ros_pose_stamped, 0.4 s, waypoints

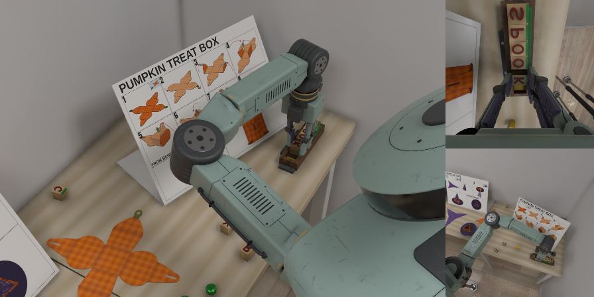R 655 -288 46, -1 1 -100, -93 -36 0, 27. Base. Camera -75 479 1021, 58 -43 -69, -60 -80 0
pose: {position: {x: 0.6547, y: -0.2883, z: 0.0455}, orientation: {x: -0.826, y: 0.564, z: 0.004, w: 0.001}}
gripper: {position: 0.0275}
base: {forward: 0.0000, left: 0.0000, turn_left: 0.000}

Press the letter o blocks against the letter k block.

pose: {position: {x: 0.6596, y: -0.2970, z: 0.0441}, orientation: {x: -0.831, y: 0.556, z: 0.004, w: 0.000}}
gripper: {position: 0.0219}
base: {forward: -0.0001, left: -0.0002, turn_left: 0.000}
